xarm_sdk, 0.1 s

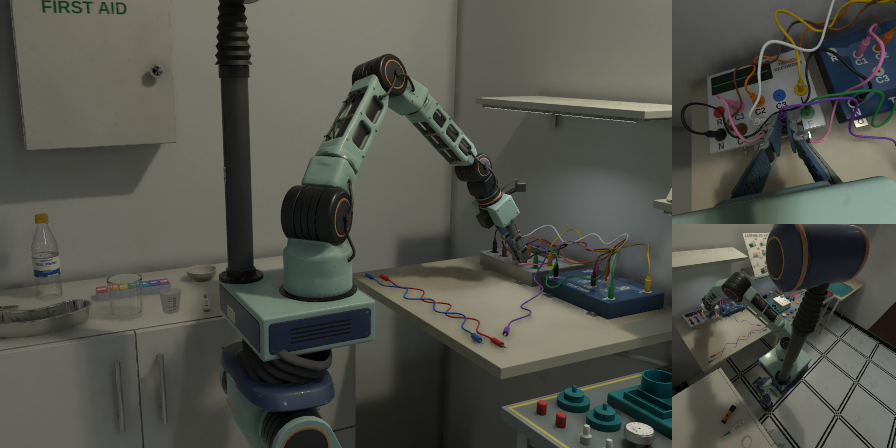R 683 198 70, 56 0 -83, -1 -100 0, 10. Base. Camera -482 -1178 555, 41 88 -23, 91 -42 0
arm.set_servo_cartesian([682.6, 198.0, 69.6, -179.8, -34.2, -0.9])
arm.set_gripper_position(63)
base.move(0.0, 0.0, 0.0)

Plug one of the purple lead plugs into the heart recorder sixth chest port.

arm.set_servo_cartesian([681.8, 198.4, 69.6, -180.1, -33.7, -0.7])
arm.set_gripper_position(0)
base.move(-0.1, 0.0, 0.0)
